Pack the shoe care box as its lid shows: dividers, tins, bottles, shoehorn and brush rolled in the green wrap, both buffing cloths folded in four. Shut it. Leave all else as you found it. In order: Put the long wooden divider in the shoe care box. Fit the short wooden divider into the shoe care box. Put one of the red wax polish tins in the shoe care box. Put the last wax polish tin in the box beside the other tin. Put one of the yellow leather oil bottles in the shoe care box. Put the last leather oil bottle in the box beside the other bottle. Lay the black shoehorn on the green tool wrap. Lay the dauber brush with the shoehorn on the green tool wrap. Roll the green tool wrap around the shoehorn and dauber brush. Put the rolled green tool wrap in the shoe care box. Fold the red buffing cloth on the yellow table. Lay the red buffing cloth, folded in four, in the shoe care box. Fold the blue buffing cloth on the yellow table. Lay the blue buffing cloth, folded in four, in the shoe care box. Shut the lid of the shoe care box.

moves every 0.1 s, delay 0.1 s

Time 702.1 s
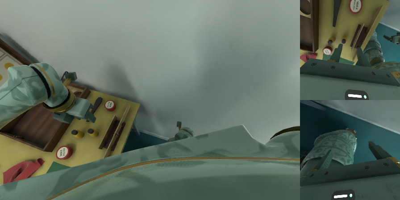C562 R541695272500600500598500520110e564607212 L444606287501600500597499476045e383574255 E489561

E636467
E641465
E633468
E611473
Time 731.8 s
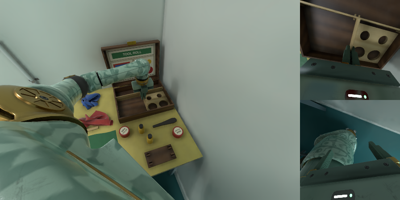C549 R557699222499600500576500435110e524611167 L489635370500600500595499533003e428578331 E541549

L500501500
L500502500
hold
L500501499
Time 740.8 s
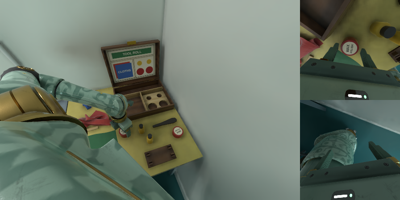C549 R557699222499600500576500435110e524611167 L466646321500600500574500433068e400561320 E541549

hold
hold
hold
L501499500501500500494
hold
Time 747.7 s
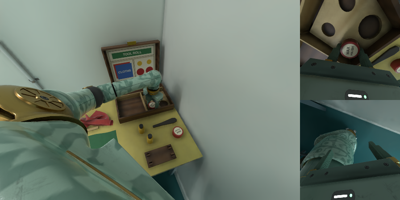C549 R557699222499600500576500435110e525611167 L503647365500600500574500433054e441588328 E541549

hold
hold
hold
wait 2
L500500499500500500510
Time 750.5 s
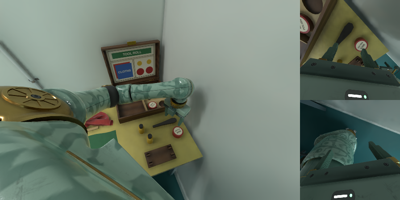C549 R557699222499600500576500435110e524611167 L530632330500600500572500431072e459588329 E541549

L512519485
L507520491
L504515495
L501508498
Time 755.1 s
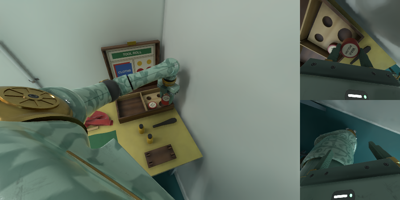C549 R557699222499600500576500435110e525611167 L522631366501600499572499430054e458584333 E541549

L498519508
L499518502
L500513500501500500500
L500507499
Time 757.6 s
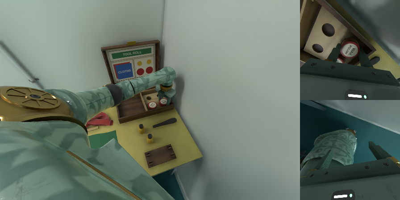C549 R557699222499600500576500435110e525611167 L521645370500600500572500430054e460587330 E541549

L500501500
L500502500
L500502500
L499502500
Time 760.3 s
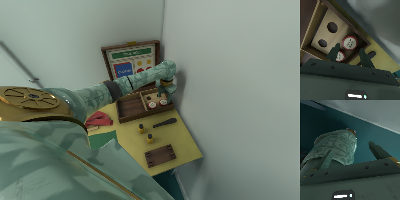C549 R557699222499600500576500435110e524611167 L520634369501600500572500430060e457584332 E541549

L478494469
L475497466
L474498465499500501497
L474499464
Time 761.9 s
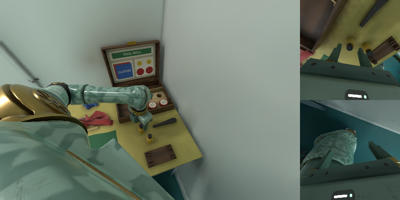C549 R557699222499600500576500435110e524611167 L489635324500600501572501430051e416580323 E541549

hold
L500510500500500500496
L500521500500500500494
L499526500
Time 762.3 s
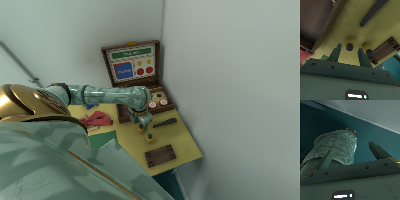C549 R557699222499600500576500435110e524611167 L489637324500600501572501430048e416581322 E541549

L499524500
L500515500
L500505500
hold
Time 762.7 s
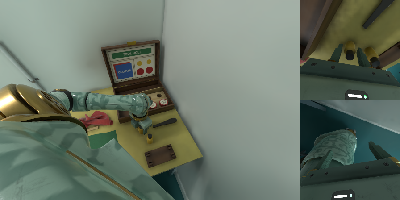C549 R557699222499600500576500435110e524611167 L488647324500600500572500430045e416585319 E541549

hold
L500499500499500500495
hold
L500500500500500500495
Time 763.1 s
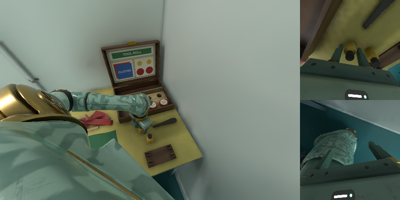C549 R557699222499600500576500435110e524611167 L488647324500600500572500430040e416585319 E541549

hold
L500500499500500500495
hold
L500499500500500500495
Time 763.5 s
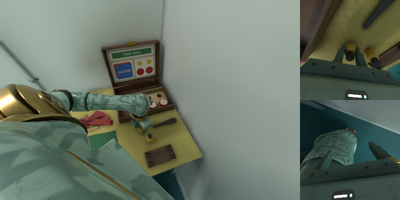C549 R557699222499600500576500435110e524611167 L488647324500600500572500430031e416585319 E541549

hold
L500499500500500500495
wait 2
L500492500
L500483500
L500475500
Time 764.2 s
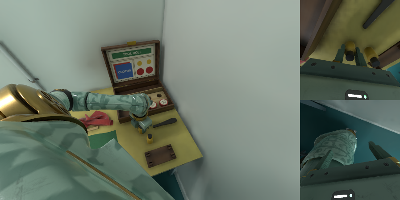C549 R557699222499600500576500435110e524611167 L488646324500600500572500430031e416584320 E541549

L500470500500500500500e499488508
L501469501e500488509
L502472505e502488510
L506480516e507493510
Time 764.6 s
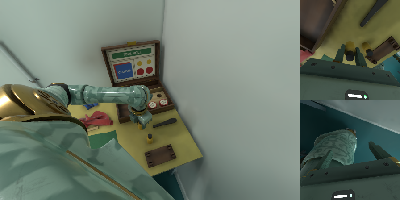C549 R557699222500600500576500435110e525611167 L489634325500600500572500430031e416579323 E541549

L511488527
L515495534
L517498538
L517500539
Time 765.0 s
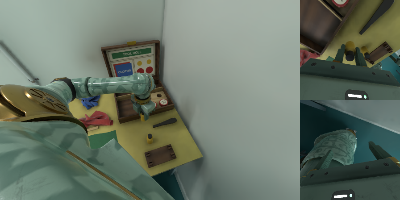C549 R557699222500600500576500435110e524611167 L493628335500600499572500430031e420578327 E541549

L517500540
L517500540e525507505
L517500540e527507504
L517500540e529505505
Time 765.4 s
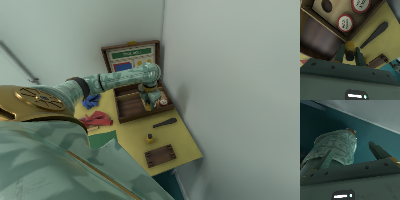C549 R557699222500600500576500435110e524611167 L500628352500600499572499430031e431580331 E541549

L517499540502500499500
L517499541
L517500541
L517500541
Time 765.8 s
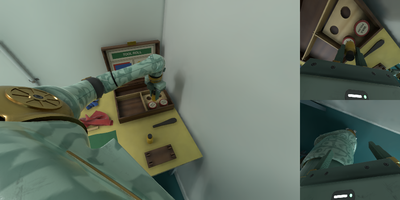C549 R557699222500600500576500435110e525611167 L507628369500600499572499430031e444581333 E541549

L517500539
L514504533
L510511524
L505518514
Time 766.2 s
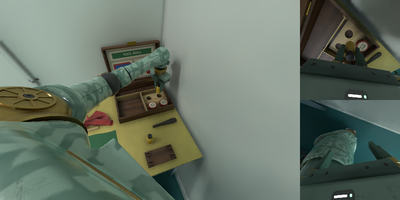C549 R557699222500600500576500435110e524611167 L513629385500600499572499430031e460578336 E541549

L501522505502500500500
L499521501
L500516500
L500508500
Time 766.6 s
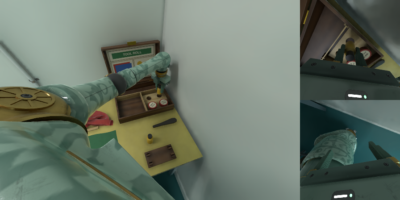C549 R557699222499600500576500435110e525611167 L514637388500600500572500430031e465578335 E541549

hold
hold
hold
hold
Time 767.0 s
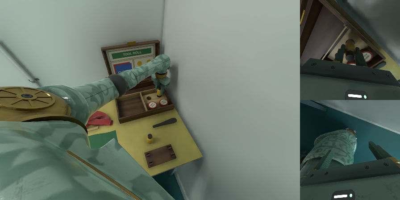C549 R557699222499600500576500435110e525611167 L515639388500600500572500430031e465579335 E541549

L500501500
L500502499
L501503499
L501503500
L500502500
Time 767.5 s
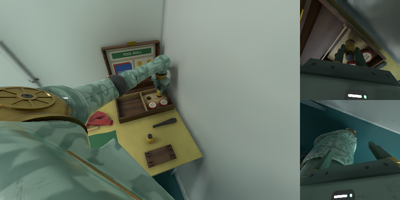C549 R557699222499600500576500435110e525611167 L515640388500600500572500430031e466579335 E541549

L500502499
L500502499
L500502500
L500502500
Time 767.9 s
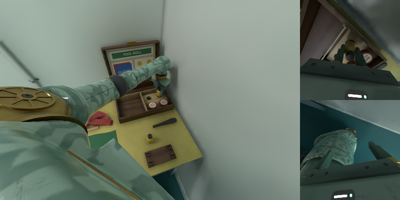C549 R557699222499600500576500435110e525611167 L515641388500600500572500430031e466579334 E541549

L500502500
L500502499
L500502499
L500502500
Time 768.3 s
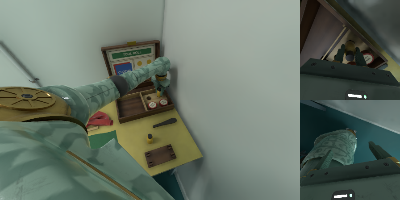C549 R557699222499600500576500435110e525611167 L515642388500600500572500430031e466580334 E541549

L500502500
L500501500
L499502500
L499502500
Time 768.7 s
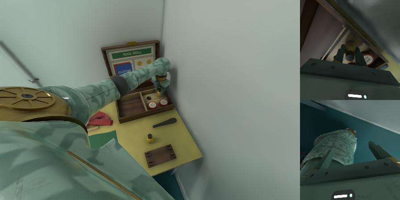C549 R557699222499600500576500435110e525611167 L515643388500600500572500430031e467580334 E541549

L500502500
L500502500
L500501500
L500501499
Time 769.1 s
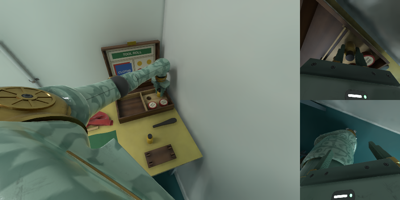C549 R557699222499600500576500435110e525611167 L515644388500600500572500430031e467580334 E541549

L500502499
L500502500
L500502500
L500502500
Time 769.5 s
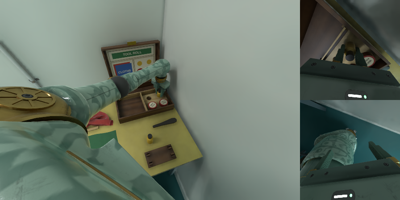C549 R557699222499600500576500435110e525611167 L515645388500600500572500430031e468580334 E541549

L500500500
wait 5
L500500500500500500510
L500500500500500500509
hold
hold
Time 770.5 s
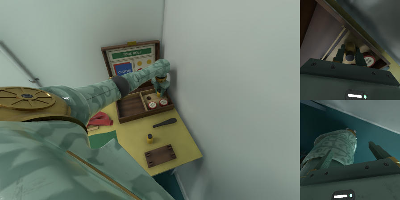C549 R557699222499600500576500435110e525611167 L515645388500600500572500430031e468580334 E541549

hold
hold
hold
hold
L500491500
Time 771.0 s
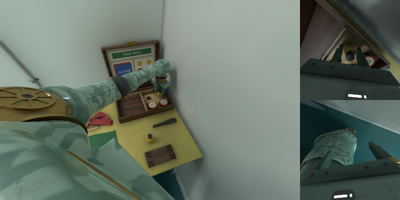C549 R557699222499600500576500435110e525611167 L515645388500600500572500430040e468580334 E541549

L500482499
L499473499
L499470498
L498473490
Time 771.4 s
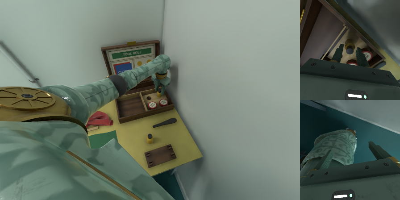C549 R557699222499600500576500435110e525611167 L515637388500600501572500430040e465579335 E541549

L496480480500500500503
L493489468
L492496459499500500504
L491499455
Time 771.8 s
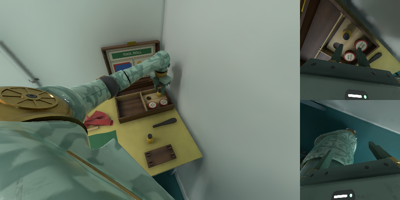C549 R557699222499600500576500435110e525611167 L513630378501600502572501430044e456581334 E541549

L490499454498500501500
L490499454
L491499454
L491499454
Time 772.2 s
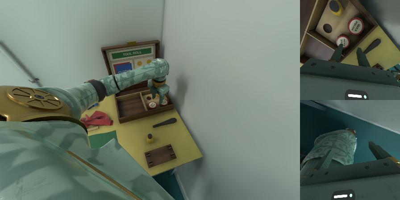C549 R557699222499600500576500435110e525611167 L509629359500600501572501430044e444584332 E541549

L491499454499500500504
L490499454
L490499454e486501495
L491499454e490502495
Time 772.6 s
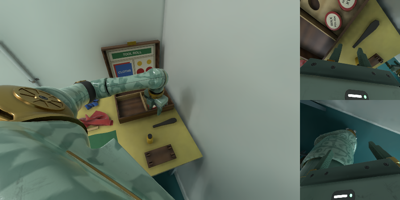C549 R557699222499600500576500435110e525611167 L506629340501600502572501430048e435583330 E541549

L491499454e492502496
L490499455e494501497
L491501456498500501503e496503496
L493508463
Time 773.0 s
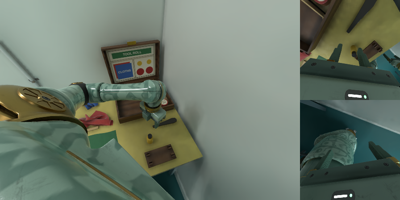C549 R557699222499600500576500435110e525611167 L502628321501600501572500430048e430584328 E541549

L495515472
L497517483
L498514491500500500500
L499508496
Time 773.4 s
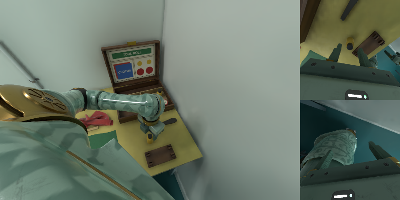C549 R557700222499600500576500435110e525611167 L500634311500600500572500430051e430588325 E541549

hold
hold
hold
L500511500500500500497
L500522500500500500495
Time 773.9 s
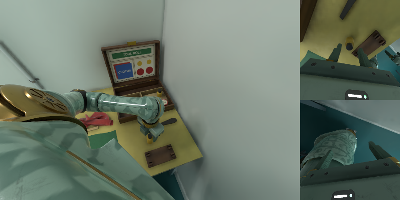C549 R557700222499600500576500435110e525611167 L500636311500600500572500430051e429589323 E541549

L500527500
L499525501e495512486
L499515500500500499500
hold
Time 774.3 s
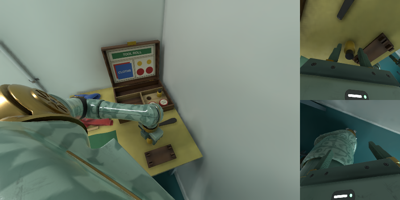C549 R557699222499600500576500435110e525611167 L500647311500600500572500430049e428593319 E541549

L500500500
hold
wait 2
L500499500500500500495
hold
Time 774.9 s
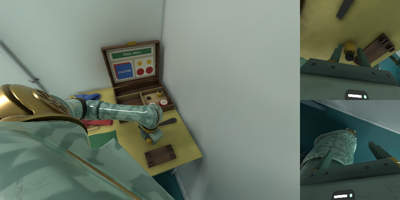C549 R557699222499600500576500435110e525611167 L500647311500600500572500430046e428594318 E541549

L500500500500500500495
hold
L500500499500500500495
hold
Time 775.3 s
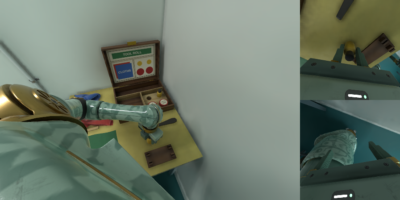C549 R557699222499600500576500435110e525611167 L500647311500600500572500430036e428594318 E541549

L500500500500500500495
hold
L499499500500500500495
hold
L500500500
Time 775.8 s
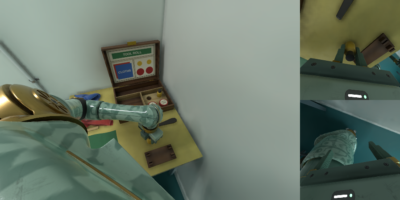C549 R557699222499600500576500435110e525611167 L500647311500600500572500430031e428594318 E541549

hold
hold
L500491500
L500482500
L500474500
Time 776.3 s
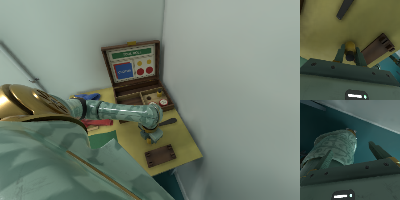C549 R557699222499600500576500435110e525611167 L500646311500600500572500430031e428593318 E541549

L501470500
L500469503
L500471507
L500480518
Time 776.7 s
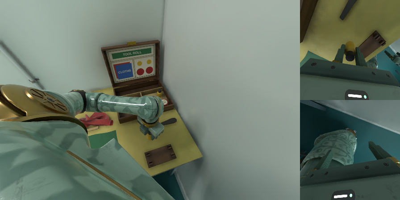C549 R557699222499600500576500435110e525611167 L500634311501600500572500430031e429588324 E541549

L500489530
L499496539e495493503
L499498543e496496501
L499500544
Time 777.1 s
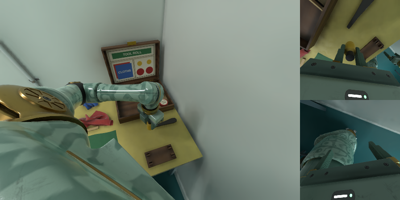C549 R557699222499600500576500435110e525611167 L500628323500600499572499430031e428583328 E541549

L499500545
L499500545
L499500544
L499500544
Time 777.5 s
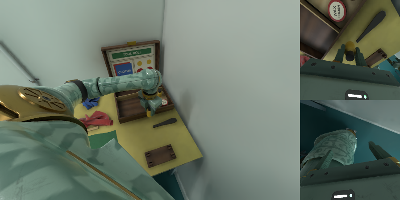C549 R557699222499600500576500435110e525611167 L499628342500600499572499430031e428581329 E541549

L499499545
L499500545e515502504
L499500545e518503504
L500500544
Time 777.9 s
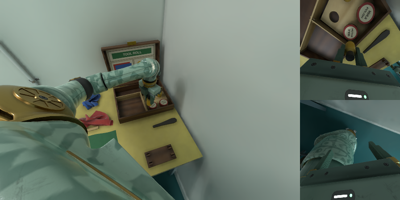C549 R557699222500600500576500435110e525611167 L498628361500600499572499430031e433581331 E541549

L499500543
L499504537
L500510528
L500518516
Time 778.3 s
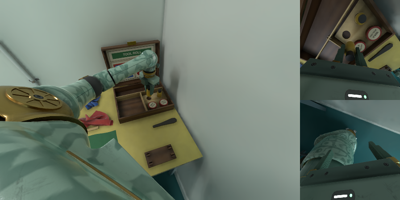C549 R557699222500600500576500435110e525611167 L498629378500600498572499430031e441580334 E541549

L500523506
L500521500
L500515499
L500508499
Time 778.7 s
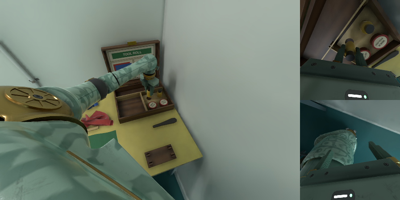C549 R557699222499600500576500435110e525611167 L498637383500600499572499430031e445583333 E541549

hold
hold
hold
hold
L499501500
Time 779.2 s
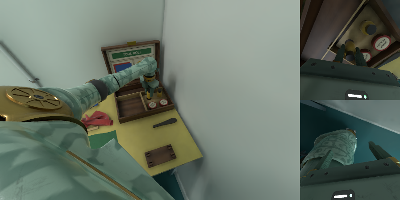C549 R557699222499600500576500435110e525611167 L498639383500600499572500430031e445584332 E541549

L499502500
L499502500
L500502500
L499502499
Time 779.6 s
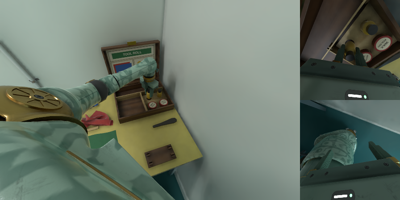C549 R557699222499600500576500435110e525611167 L497640383500600499572500430031e445584332 E541549

L499502499
L499502500
L500502500
L500502500
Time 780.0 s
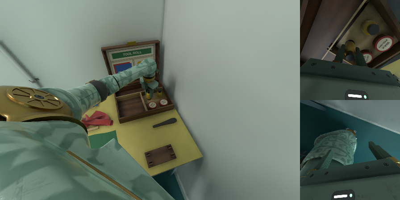C549 R557699222499600500576500435110e525611167 L497641383500600499572500430031e445584332 E541549

L500502500
L500502499
L500502499
L500502500
